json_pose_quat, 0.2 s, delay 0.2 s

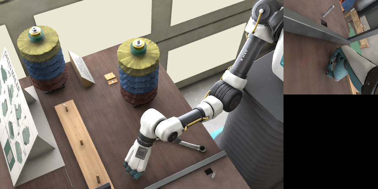R 651 -104 -2, 17 -20 -96, 75 66 0, 6, tips 18 31 107, 18 61 108, 6 43 74, -10 40 66, -22 39 59. Base. Camera 942 383 1242, -32 -49 -81, -83 55 0
{"arm": {"position": [0.651, -0.104, -0.002], "rotation": [0.121, 0.410, 0.902, -0.053], "gripper": 0.006, "thumb": [0.018, 0.031, 0.107], "index": [0.018, 0.061, 0.108], "middle": [0.006, 0.043, 0.074], "ring": [-0.010, 0.040, 0.066], "little": [-0.022, 0.039, 0.059]}, "base": [0.000, 0.000, 0.000]}

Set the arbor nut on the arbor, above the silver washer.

{"arm": {"position": [0.651, -0.104, -0.003], "rotation": [0.121, 0.410, 0.903, -0.054], "gripper": 0.000, "thumb": [0.019, 0.038, 0.102], "index": [0.019, 0.054, 0.104], "middle": [0.006, 0.043, 0.071], "ring": [-0.010, 0.040, 0.063], "little": [-0.021, 0.039, 0.056]}}
